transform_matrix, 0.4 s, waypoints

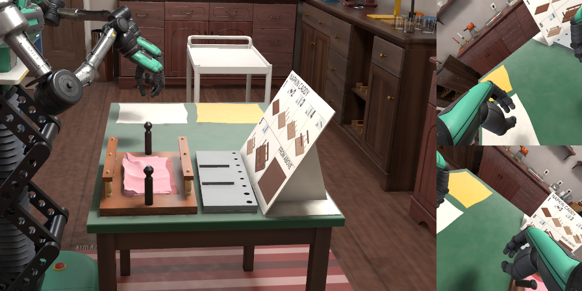R 398 44 932, -3 4 -100, 100 0 -3, 12, tips 13 28 124, 21 55 126, 4 55 126, -10 38 59, -21 37 55. L 400 244 932, -4 -4 -100, -100 1 4, 12, tips 11 -27 124, 21 -54 125, 4 -54 125, -10 -38 58, -21 -37 55. Base. Camera 385 -1722 1406, 12 93 -34, 99 -12 3
right matrix: 0.002 0.999 -0.033 0.398 0.999 -0.001 0.043 0.044 0.043 -0.033 -0.999 0.932; gripper: 0.012; thumb: 0.013 0.028 0.124; index: 0.021 0.055 0.126; middle: 0.004 0.055 0.126; ring: -0.010 0.038 0.059; little: -0.021 0.037 0.055
left matrix: -0.006 -0.999 -0.037 0.400 -0.999 0.008 -0.041 0.244 0.041 0.037 -0.998 0.932; gripper: 0.012; thumb: 0.011 -0.027 0.124; index: 0.021 -0.054 0.125; middle: 0.004 -0.054 0.125; ring: -0.010 -0.038 0.058; little: -0.021 -0.037 0.055
base: 0.000 0.000 0.000

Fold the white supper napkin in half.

right matrix: 0.002 0.999 -0.034 0.398 0.999 -0.001 0.040 0.045 0.040 -0.034 -0.999 0.932; gripper: 0.013
left matrix: -0.005 -0.999 -0.037 0.400 -0.999 0.006 -0.043 0.246 0.044 0.036 -0.998 0.931; gripper: 0.011; index: 0.021 -0.053 0.125; ring: -0.010 -0.038 0.059; little: -0.020 -0.037 0.055
base: 0.000 0.078 0.000
